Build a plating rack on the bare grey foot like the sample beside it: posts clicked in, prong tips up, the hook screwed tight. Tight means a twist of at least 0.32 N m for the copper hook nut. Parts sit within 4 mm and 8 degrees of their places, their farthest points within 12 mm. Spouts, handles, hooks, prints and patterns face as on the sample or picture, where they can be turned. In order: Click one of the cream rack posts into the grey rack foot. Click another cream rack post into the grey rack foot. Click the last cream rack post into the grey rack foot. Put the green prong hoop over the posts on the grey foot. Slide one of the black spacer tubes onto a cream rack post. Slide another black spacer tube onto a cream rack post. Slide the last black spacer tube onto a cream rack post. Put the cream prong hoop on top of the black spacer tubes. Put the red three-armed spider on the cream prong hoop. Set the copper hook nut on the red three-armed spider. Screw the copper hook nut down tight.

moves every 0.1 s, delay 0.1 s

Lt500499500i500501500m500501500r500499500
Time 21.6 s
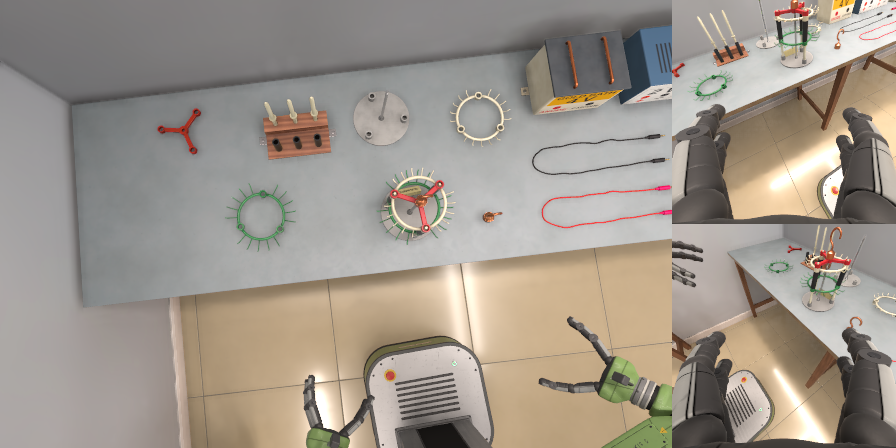C583 R617772207425553539546500589126t518426647i518574647m482574647r482426647e603745137 L493789181522551583593514466126t518574647i518426647m482426647r482574647e556755138

R502500501500500499500 L500500501t500494500i500506500m500506500r500494500
R504501502499500498500 L499500502499500499500t500488500i500512500m500512500r500488500
R508503505498500495500 L497502505498500497500t500488500i500512500m500512500r500488500
R512505508496500492500 L496503508497500496500t500491500i500511500m500511500r500489500
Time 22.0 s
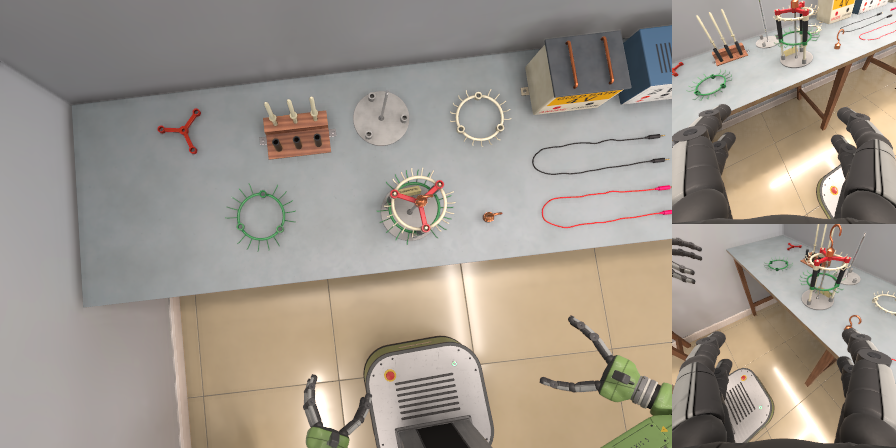C583 R618772208426555539546500589126t518426647i518574647m482574647r482426647e603746137 L493789182523551583593513466114t518565647i518435647m482435647r482565647e556755138

R517506513495500489500 L494504514495500495500t500494500i500511500m500511500r500489500
R523506519495501487500 L493506519494500494500t500495500i500511500m500511500r500489500
R527504525496502484500 L491507525494500494500t500495500i500511500m500511500r500489500
R530501530496503482500 L491506530493499495500t500494500i500511500m500511500r500489500
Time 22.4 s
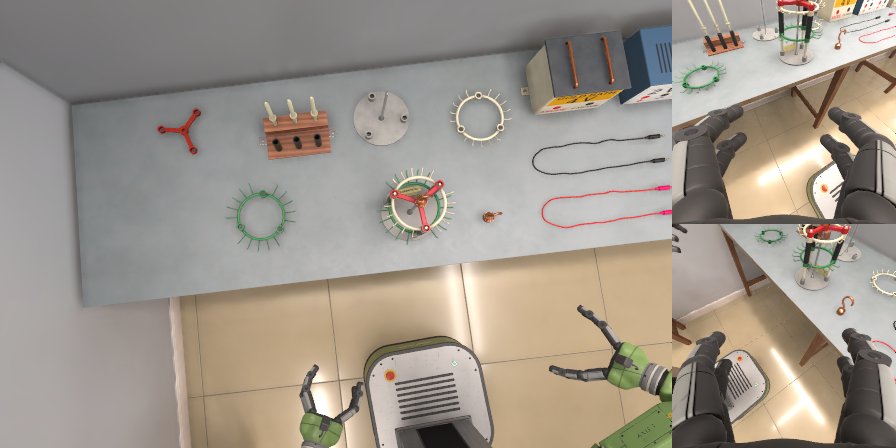C583 R626775215437569535546498589126t518426647i518574647m482574647r482426647e611749140 L490792189527555579594503465093t518556647i518448647m482448647r482552647e551757133

R531496534498504481500 L491505534493498496500t500492500i500511500m500511500r500489500
R530491537500505480500 L492504537493497497500t500492500i500511500m500511500r500489500
R529485540502506480500 L495503540494497498500t500491500i500512500m500512500r500488500
R527480542503507481500 L497502543496497499500t500491500i500512500m500512500r500488500
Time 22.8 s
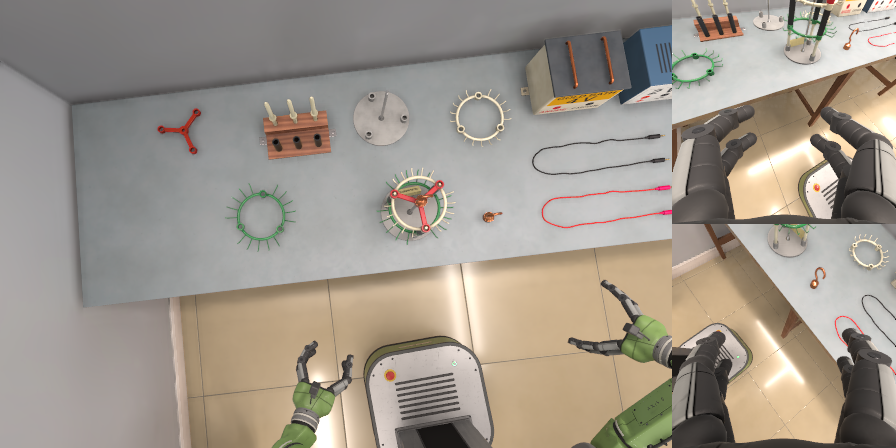C583 R640774230460585535549487586126t518426647i518574647m482574647r482426647e622753150 L487794204529562573594494468071t518548647i518460647m482460647r482540647e541760129

R525474543505508482500 L500500546497497500500t500491500i500512500m500512500r500488500
R522468544508508482500 L503497549498497501500t500490500i500512500m500512500r500488500
R519462545510509483500 L507494550499497502500t500488500i500507500m500507500r500493500
R516457545511509484500 L511492552501497502500t500488500i500506500m500506500r500494500
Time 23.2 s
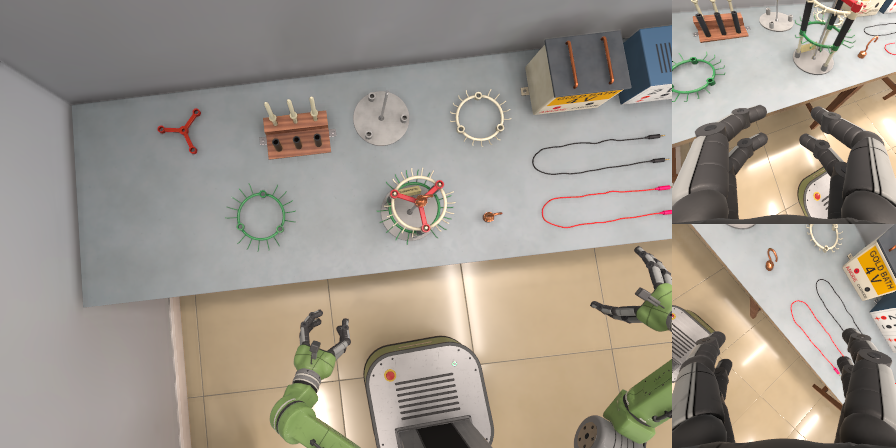C583 R651763249487588545552467579126t518426647i518574647m482574647r482426647e630753164 L488794224527565571595492471046t518536647i518474647m482474647r482526647e531761131

R512450544512509485500 L516489554503498502500t500487500i500504500m500504500r500496500
R508445541514509486500 L521486555504498502500t500495499i500509498m500509498r500491498
R505443537515509487500 L526483552505498502500t500485494i500525490m500525490r500475490
R502444532515508489500e498491534 L529481548506499502500t500498499i500502499m500502499r500498499e496499509
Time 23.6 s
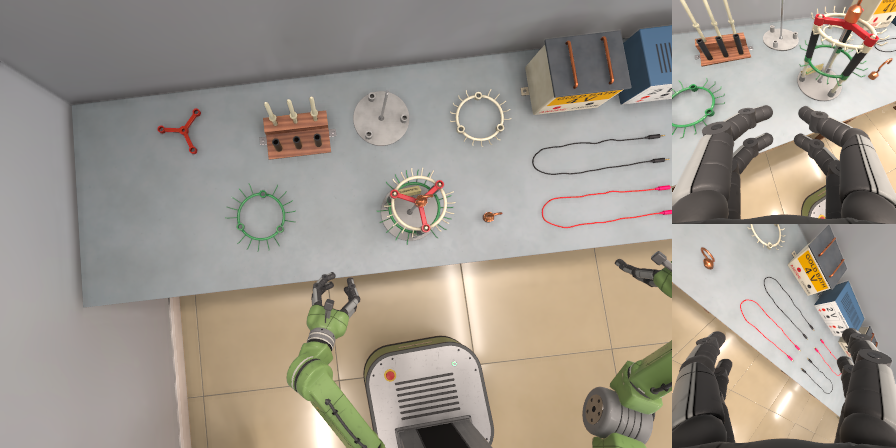C583 R656741268512579560553444564126t518426647i518574647m482574647r482426647e633749179 L495790248523564574596496474026t518523646i518481646m482482646r482518646e524762137

R499449525514507491500e496492530 L528481541506499501500t500489497i500511496m500511496r500489496
R498457518512506493500 L525484532505500500500t500504503i500487505m500487505r500513505
R498468511509504496500 L520487522505500500500
R498478506506503497500 L513491513
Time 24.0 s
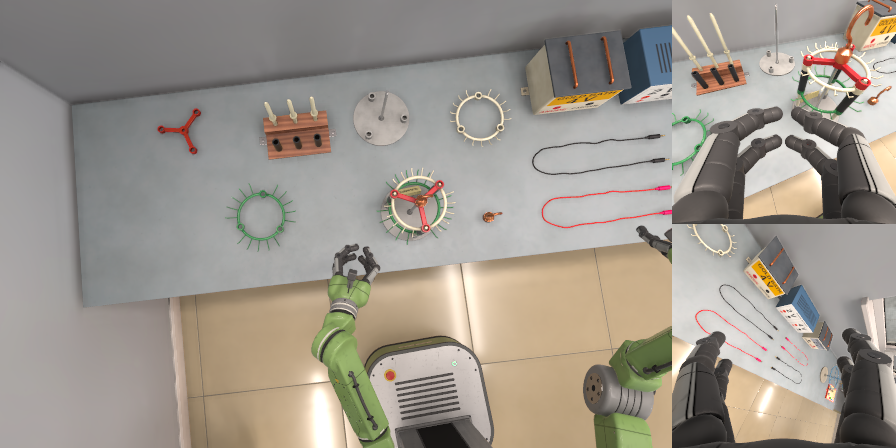C583 R656721279527565571551428547126t518426647i518574647m482574647r482426647e631745192 L506783264521558578597499474013t518517645i518488644m482488644r482512644e522761144

R499489502 L507495506502500500500
hold
hold
hold
L500499499
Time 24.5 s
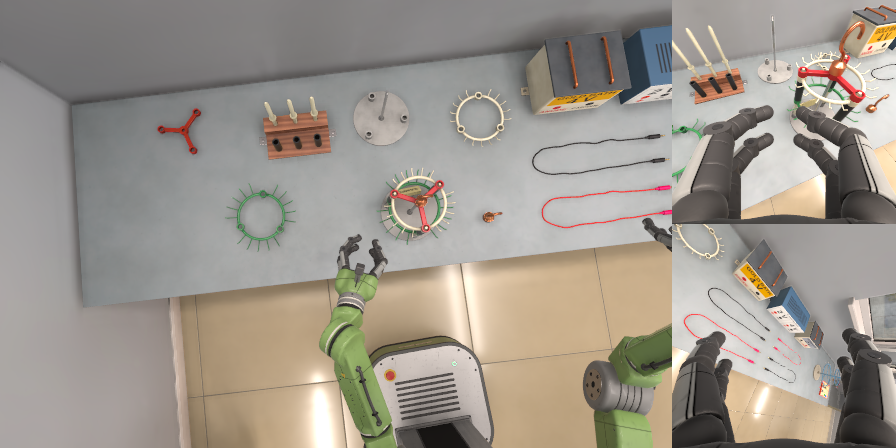C583 R656717281529562573550425544126t518426647i518574647m482574647r482426647e631743194 L509781267521557580597500475024t518520647i518480647m482480647r482520647e522761146

R500499498
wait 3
B502502500
B508506499
B515512498
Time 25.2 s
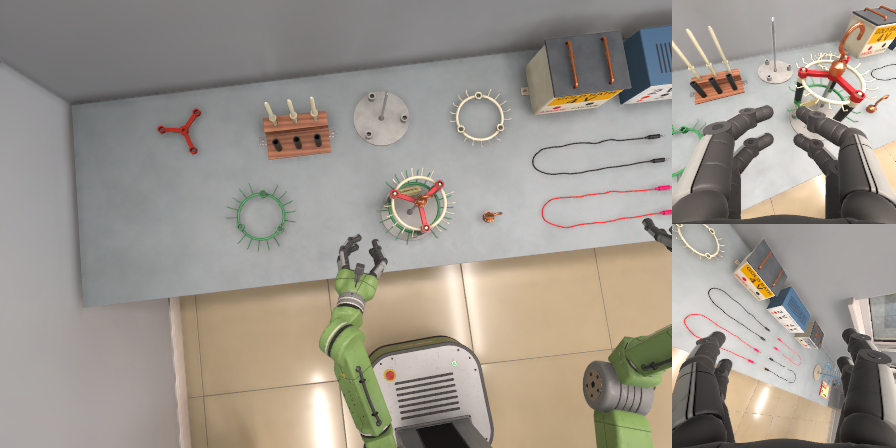C583 R656717281529562573550425543126t518426647i518574647m482574647r482426647e630743195 L509781267521556580597500475024t518520647i518480647m482480647r482520647e522761146

B523519497
R494500502 B531525497
B538530496
B542535496
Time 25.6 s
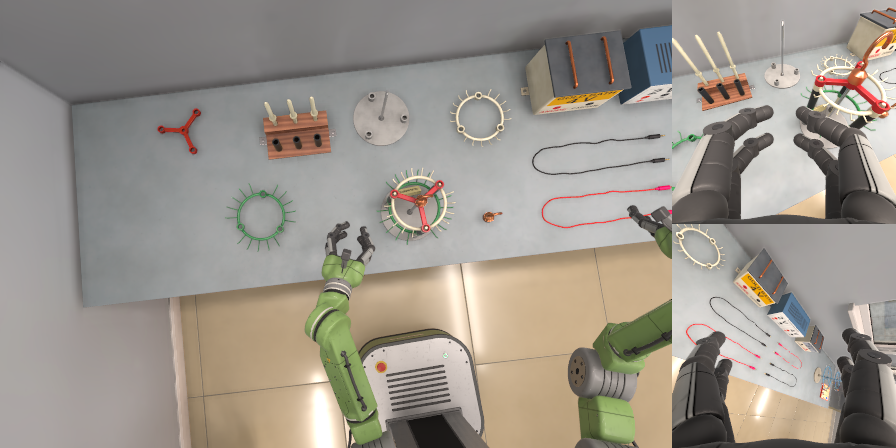C583 R647717288530562573551425543126t518426647i518574647m482574647r482426647e622743202 L500780277522556580596500474024t518520647i518480647m482480647r482520647e513761154

B547539495
B551541495
B553543494
B554544494
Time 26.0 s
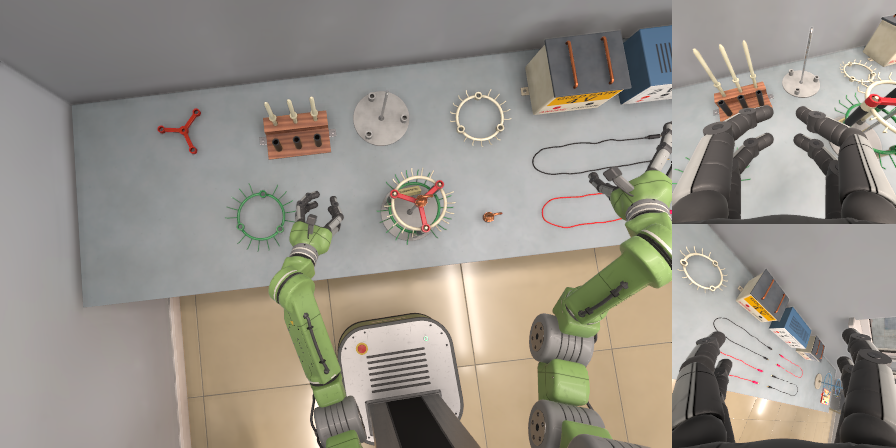C583 R629717305531562572551425542126t518426647i518574647m482574647r482426647e604743218 L482781295523557579596500472024t518520647i518480647m482480647r482520647e494761172

B554544494
B554543495
B551541495
B548539495
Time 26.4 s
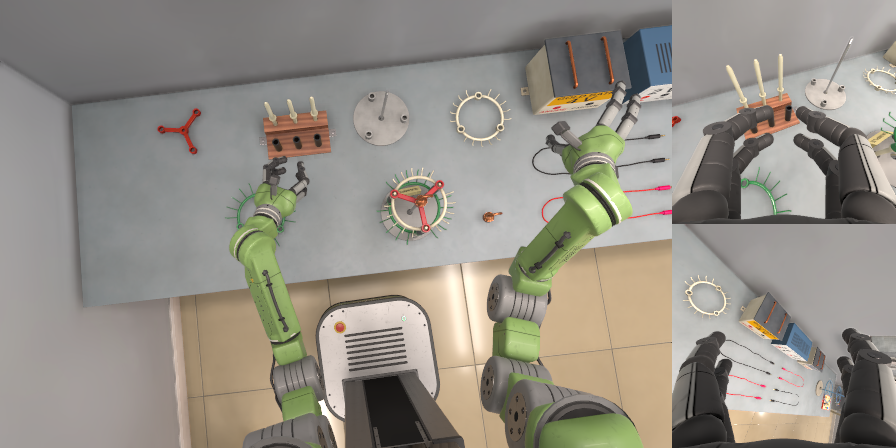C583 R609717324532562571552425542126t518426647i518574647m482574647r482426647e583743236 L462781317524557579596500471024t518520647i518480647m482480647r482520647e473761192

B544536495
B538531496
B532525496
B525520497
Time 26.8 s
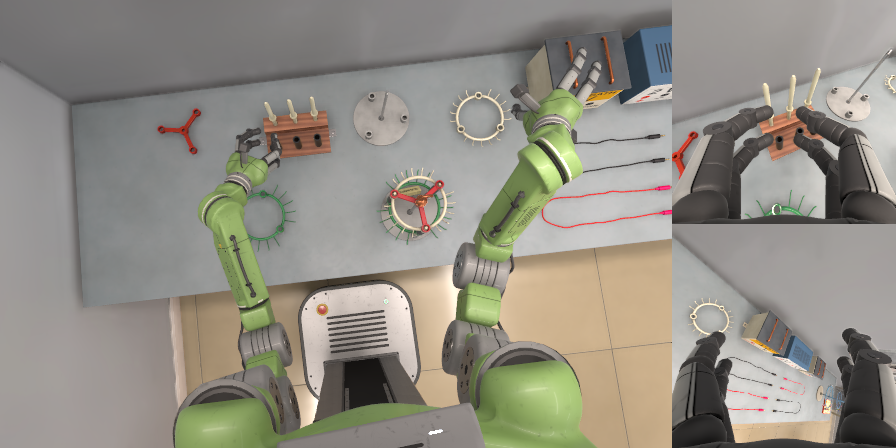C583 R594717339533562571552425541126t518426647i518574647m482574647r482426647e567743252 L447781333526557578595499469024t518520647i518480647m482480647r482520647e456761210

B518515498
B510508499
hold
hold
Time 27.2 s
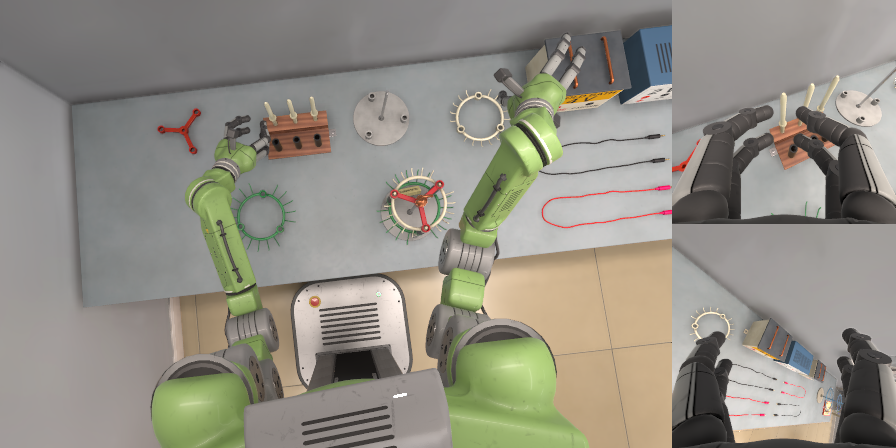C583 R589717344534562571552425541126t518426647i518574647m482574647r482426647e560743259 L442781340526557578595499469024t518520647i518480647m482480647r482520647e448761217

hold
hold
hold
hold
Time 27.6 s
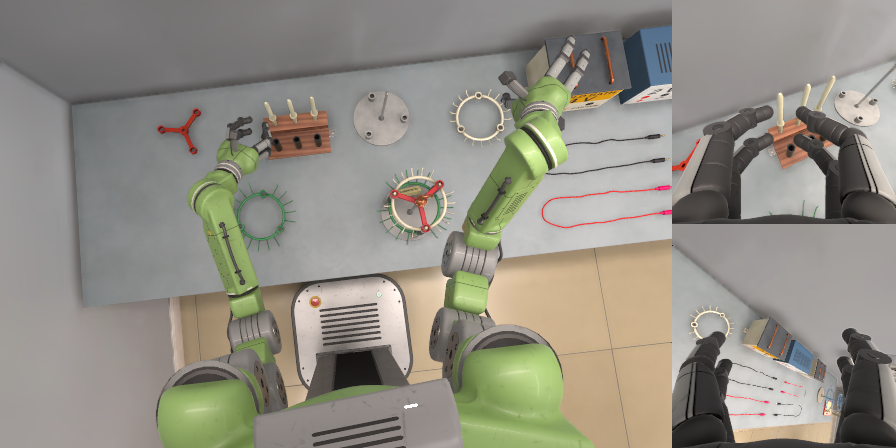C583 R591717343534562571553425540126t518426647i518574647m482574647r482426647e560743259 L443781339526556578595500469024t518520647i518480647m482480647r482520647e448761217

hold
hold
hold
hold
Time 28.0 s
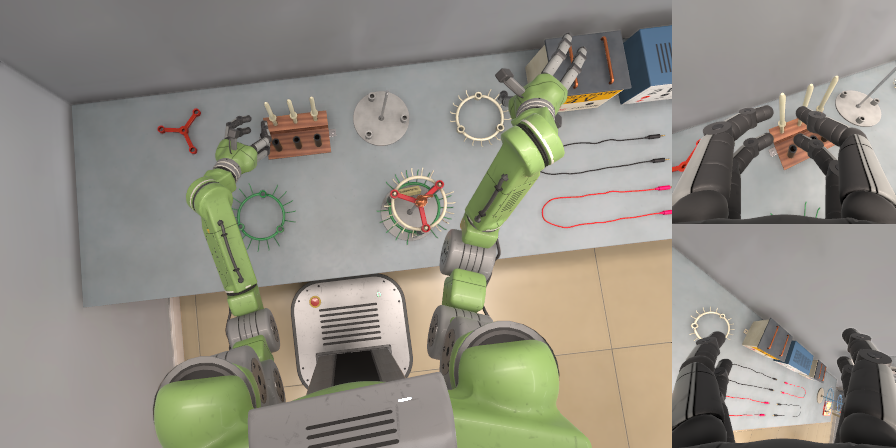C583 R590717344534562571553425541126t518426647i518574647m482574647r482426647e560743259 L442781339526557578595500469024t518520647i518480647m482480647r482520647e448761218

hold
R500504499e500504501 L500504500e500504501
R499511500e500511501 L499511500e500511501
R499519500e500519500 L499519499e500518501
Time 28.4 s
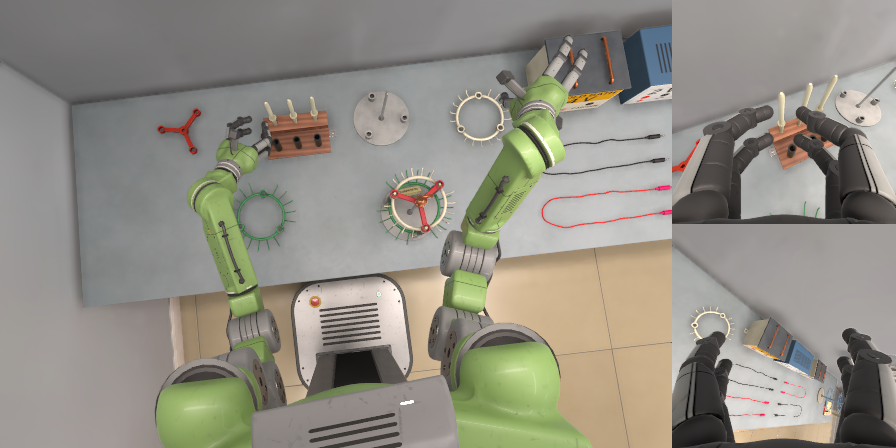C583 R590719343534562571553425541126t518426647i518574647m482574647r482426647e560744259 L443782339526557578595500469024t518520647i518480647m482480647r482520647e448761218

R499524499e499524498 L500525499e500522500
R500525498e499525498 L500526499e500523500
R500524498e500524499 L500524498e500523500
R500522498e500522500 L500521498e500523501
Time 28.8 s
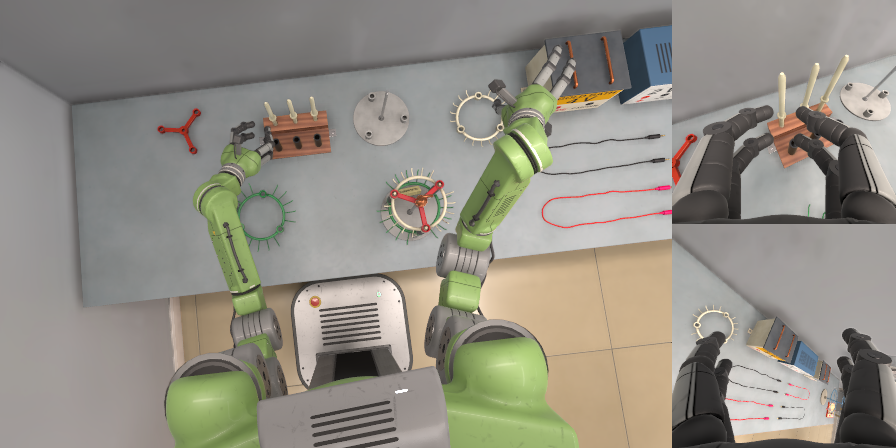C583 R590729344534562571553425541126t518426647i518574647m482574647r482426647e559753258 L442793339526557578595500469024t518520647i518480647m482480647r482520647e448770217

R500522499e500522501 L500521499e500523501
R500518499e501520503 L500518500e499522502
R500511499e501514505 L500512499e499517502
L500503499
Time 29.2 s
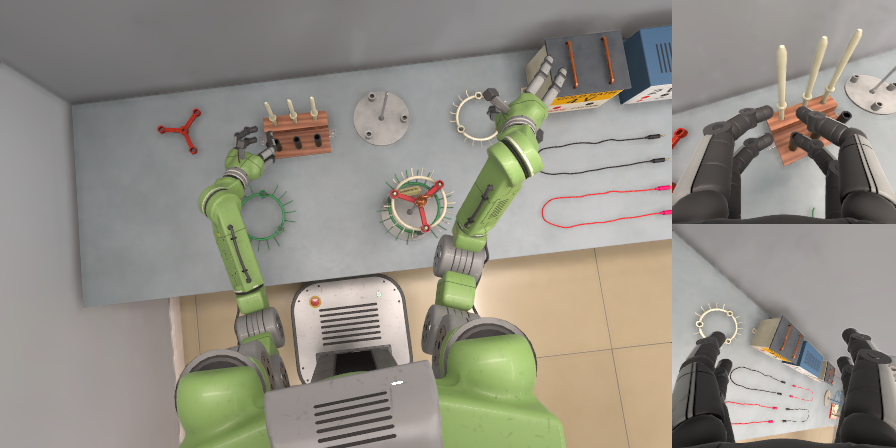C583 R590738344534562571553425541126t518426647i518574647m482574647r482426647e559763259 L443801339526557578595500469024t518520647i518480647m482480647r482520647e448780217

hold
hold
hold
hold
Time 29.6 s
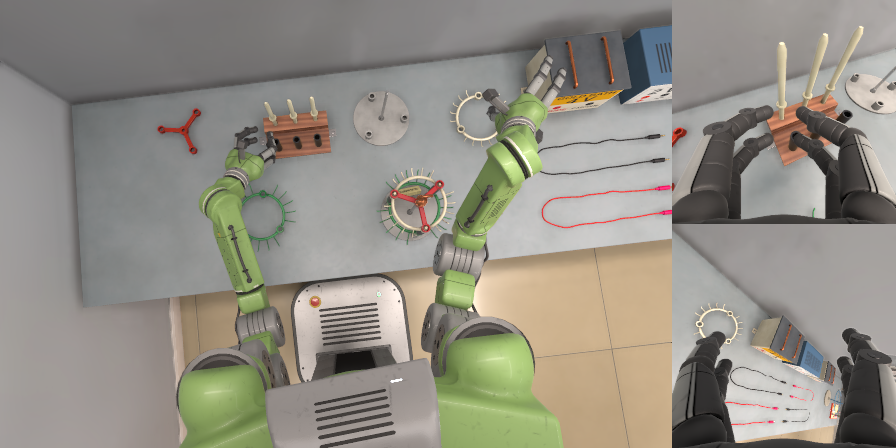C583 R590738344534562571553425540126t518426647i518574647m482574647r482426647e560764259 L443802339526557578595500469024t518520647i518480647m482480647r482520647e448782217

L500500504
L502500510
L504500517
L505500521501501500500
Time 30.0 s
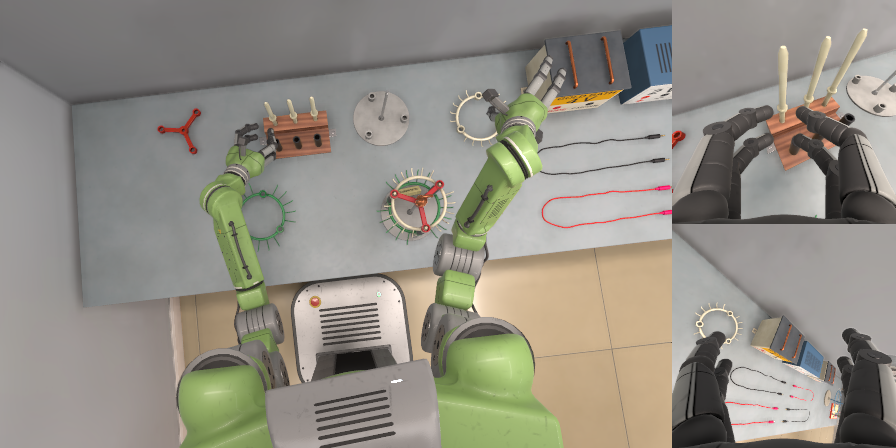C583 R590738344534562571553425541126t518426647i518574647m482574647r482426647e560764259 L443802342526557578595500469024t518520647i518480647m482480647r482520647e448781219

L504501518
L503502512
L502501505
hold
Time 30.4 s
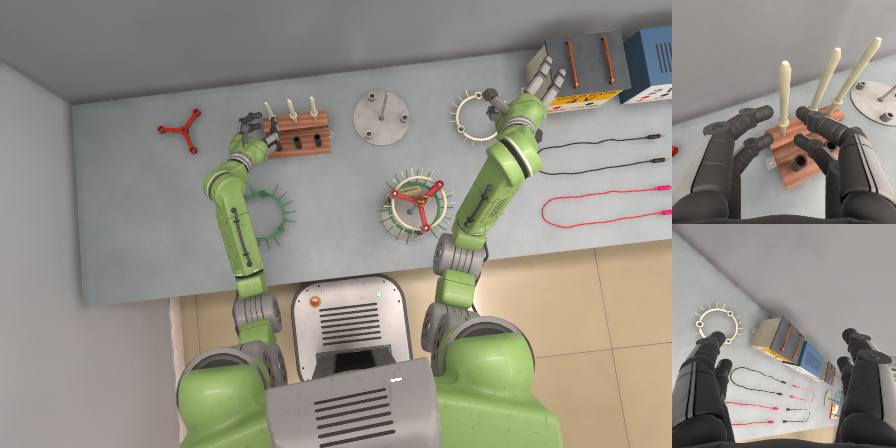C583 R590738344534562571553425541126t518426647i518574647m482574647r482426647e560764259 L445803350526556578595500468024t518520647i518480647m482480647r482520647e447780226

hold
hold
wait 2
L499500499
hold
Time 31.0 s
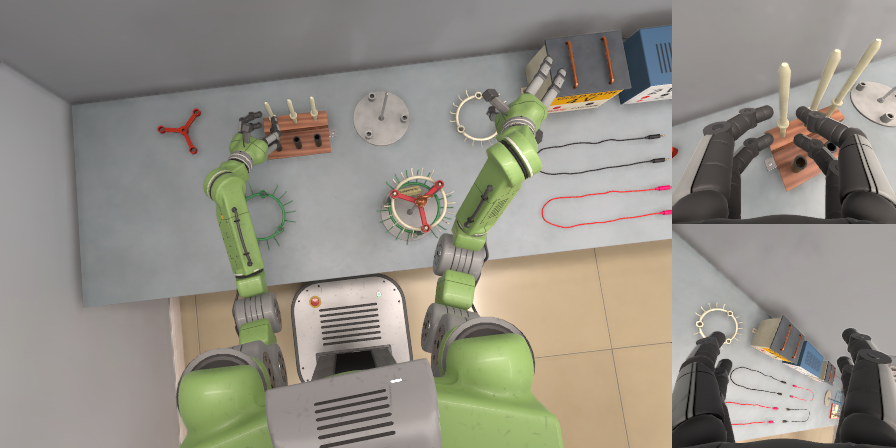C583 R590738344534562571553425541126t518426647i518574647m482574647r482426647e560764259 L445802350526556579595500468024t518520647i518480647m482480647r482520647e447780226

hold
hold
L502502503
L503506509
L505510516
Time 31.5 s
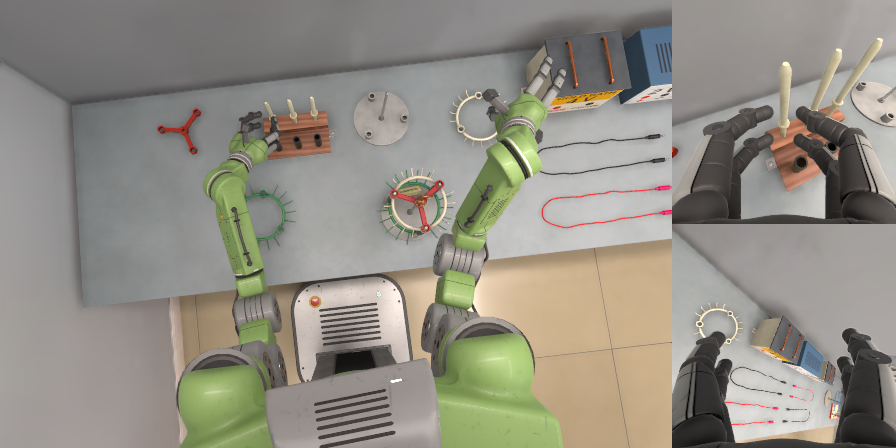C583 R590738344534562571553425541126t518426647i518574647m482574647r482426647e560764259 L445803350526556579595500468024t518520647i518480647m482480647r482520647e447780227

L506511519
L506510516
L505507511
L502503505500499500500
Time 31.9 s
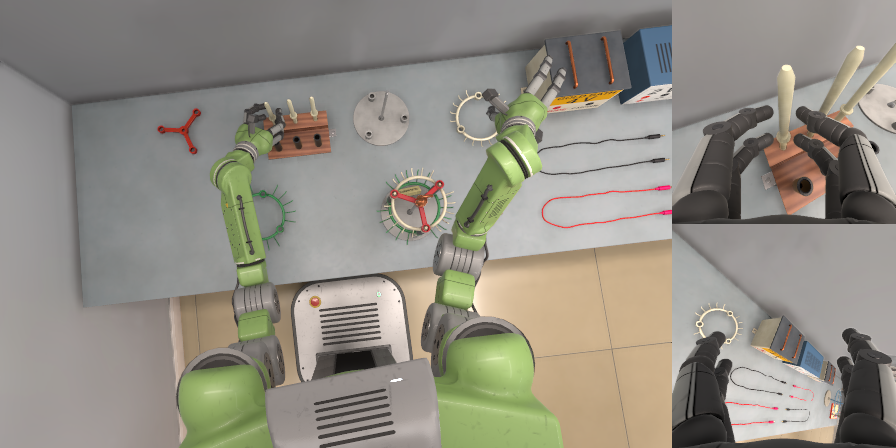C583 R590738344534562571553425541126t518426647i518574647m482574647r482426647e560764259 L447808357527556578595500468024t518520647i518480647m482480647r482520647e446779233

hold
hold
hold
Lm500509500r500491500
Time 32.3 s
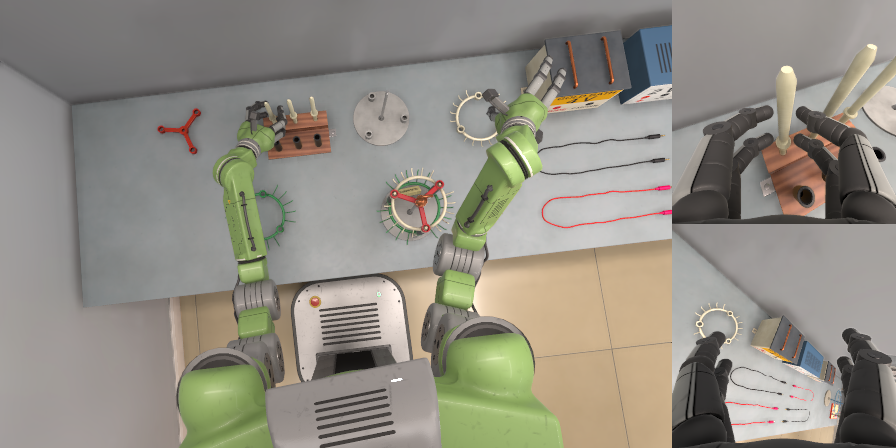C583 R590738344534562571553425541126t518426647i518574647m482574647r482426647e560764259 L448809359526556579595500469024t518520647i518480647m482480647r482520647e446779234

Lm500518493r500482493
Lm500518493r500482493
Lm500518492r500482492
Lm500517491r500483491
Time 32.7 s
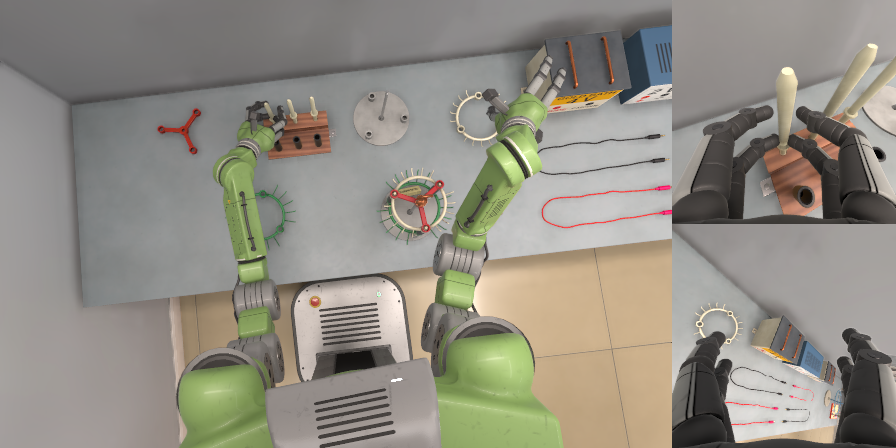C583 R590738344534562571553425541126t518426647i518574647m482574647r482426647e560764259 L448809359526556579595500469024t518520647i518480647m482489645r482511645e446779234

hold
Lm500517491r500483491
hold
hold
L500493499
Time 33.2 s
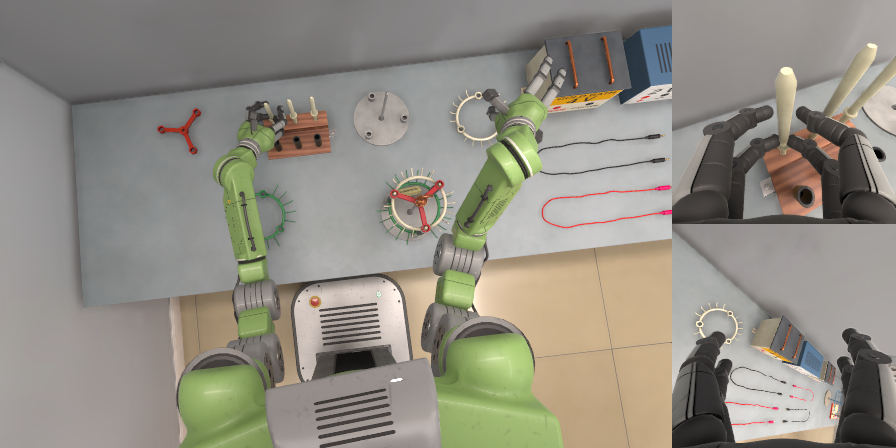C583 R590738344534562571553425541126t518426647i518574647m482574647r482426647e560764259 L448809359526556579595500469024t518520647i518480647m482489644r482511644e446779234

L500486499
L500477499
L500469499
L500465500500501500500
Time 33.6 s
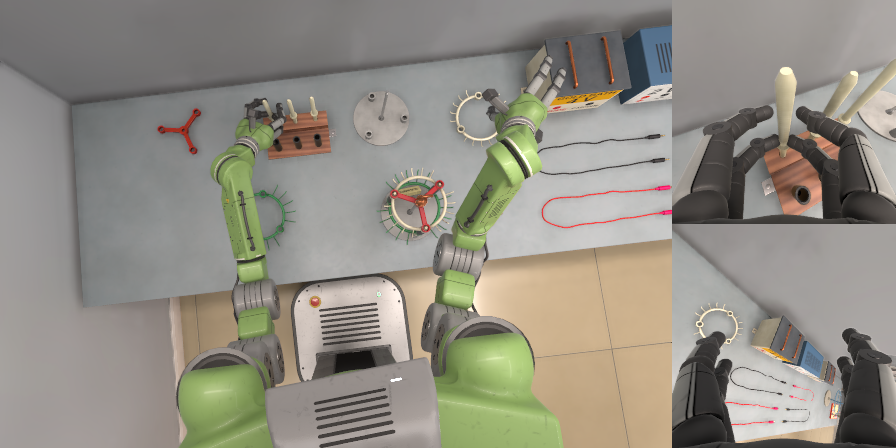C583 R590738344534562571553425541126t518426647i518574647m482574647r482426647e560764259 L448802359526556579595500469024t518520647i518480647m482489644r482511644e446778234

L501462501500502500500
L503460506500504500500
L508458511500507500500
L520464515500508500500
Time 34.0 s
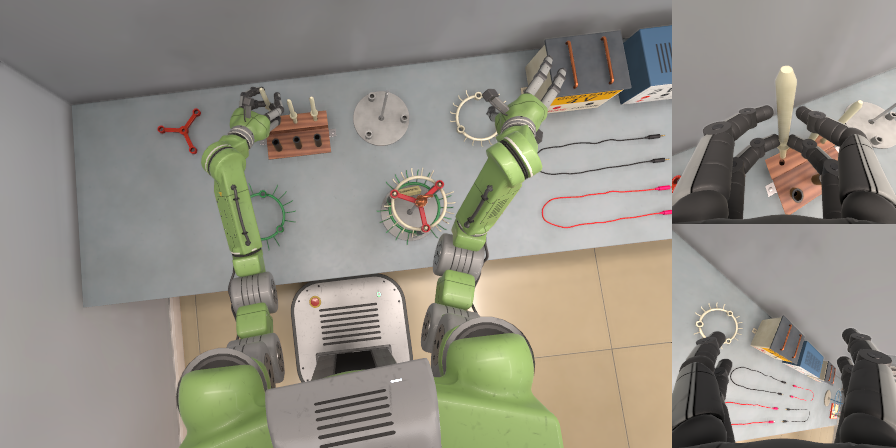C583 R590738344534562571553425541126t518426647i518574647m482574647r482426647e560764259 L449786361529556578594500465024t518520647i518480647m482489644r482511644e445774238

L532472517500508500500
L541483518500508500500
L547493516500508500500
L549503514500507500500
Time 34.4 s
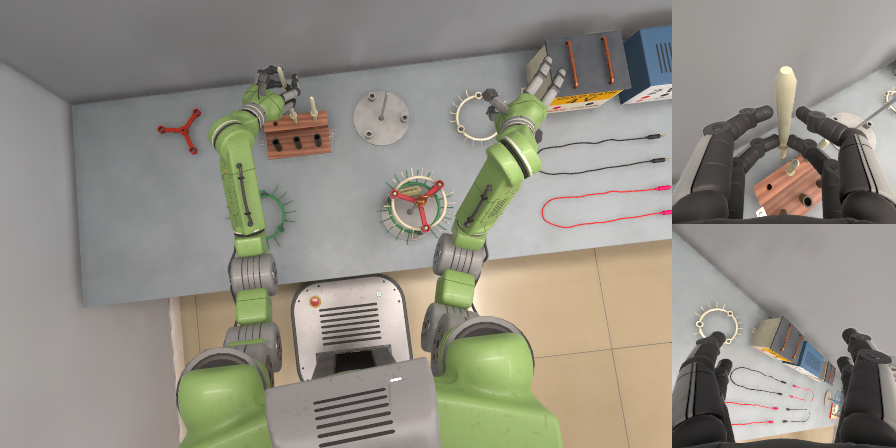C583 R590738344534562571553425541126t518426647i518574647m482574647r482426647e560764259 L464776369538556573589500454024t518520647i518480647m482489644r482511644e447768249

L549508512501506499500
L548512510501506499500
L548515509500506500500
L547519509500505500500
